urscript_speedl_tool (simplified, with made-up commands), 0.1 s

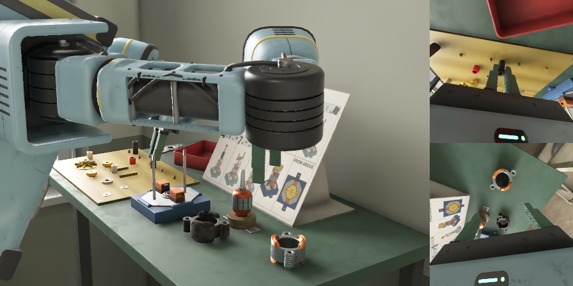R 95 340 1019, 0 100 0, -37 0 -93, 94. L -156 465 1496, -27 95 -15, 48 0 -88, 14. Base. Camera 500, 0 28 96, 100 0 0

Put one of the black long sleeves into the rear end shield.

right: speedl(in_tool([0.000, 0.000, 0.000, 0.00, 0.00, 0.00]), a=5)
right: rq_move(36)
left: speedl(in_tool([-0.010, -0.001, -0.031, 0.00, 0.00, 0.00]), a=5)
left: rq_move(233)
set_base([0.000, 0.000, 0.00])
